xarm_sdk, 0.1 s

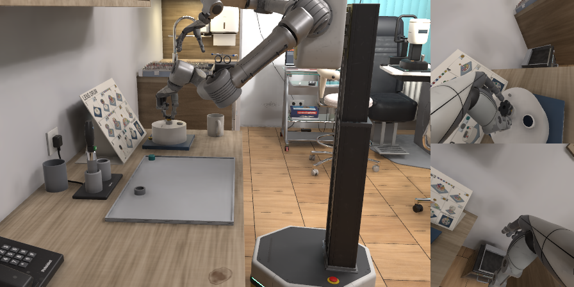R 634 -296 379, 0 0 -100, 100 -8 0, 104, tips 9 -10 133, 25 112 135, 7 113 135, -11 113 131. L 654 33 130, 1 -2 -100, -84 55 -2, 24, tips 14 -22 134, 17 -79 136, 7 -47 80, -11 -43 71. Base. Camera 117 1794 574, 18 -94 -30, -98 -19 1
right.set_servo_cartesian([633.5, -296.1, 379.3, 179.9, -0.1, 85.2])
right.set_gripper_position(850)
right.move_thumb(8.8, -10.0, 133.1)
right.move_index(24.9, 112.3, 134.9)
right.move_middle(6.5, 112.7, 135.3)
right.move_ring(-11.4, 113.1, 131.3)
left.set_servo_cartesian([653.9, 33.2, 130.3, -178.9, -0.7, -123.3])
left.set_gripper_position(198)
left.move_thumb(14.0, -22.4, 133.6)
left.move_index(16.7, -78.7, 135.5)
left.move_middle(6.9, -46.7, 80.1)
left.move_ring(-10.7, -43.4, 71.2)
base.move(0.0, 0.0, 0.0)

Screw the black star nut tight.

right.set_servo_cartesian([633.4, -296.6, 379.4, 179.9, 0.0, 85.2])
left.set_servo_cartesian([654.0, 32.2, 129.1, -178.2, -0.2, -93.8])
left.set_gripper_position(166)
left.move_thumb(14.5, -25.4, 134.6)
left.move_index(16.2, -74.7, 135.5)
left.move_middle(6.7, -46.9, 79.7)
left.move_ring(-10.7, -43.5, 71.0)
base.move(0.0, 0.2, 0.0)
